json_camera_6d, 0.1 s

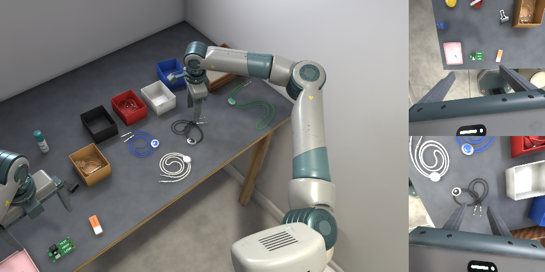R -41 -90 1302, -6 61 79, -31 -77 56, 60. L -398 222 880, -6 61 79, 66 -57 49, 128. Camera 1056, 6 -61 -79
{"right": {"position": [-0.041, -0.090, 1.302], "rotation": [-0.948, 0.211, -0.237, -0.311, -0.767, 0.562], "gripper": 0.060}, "left": {"position": [-0.398, 0.222, 0.880], "rotation": [-0.746, -0.553, 0.371, 0.663, -0.566, 0.490], "gripper": 0.128}}

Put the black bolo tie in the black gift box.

{"right": {"position": [-0.041, -0.090, 1.302], "rotation": [-0.948, 0.211, -0.237, -0.311, -0.766, 0.562], "gripper": 0.060}, "left": {"position": [-0.398, 0.222, 0.880], "rotation": [-0.746, -0.554, 0.370, 0.663, -0.566, 0.490], "gripper": 0.128}}
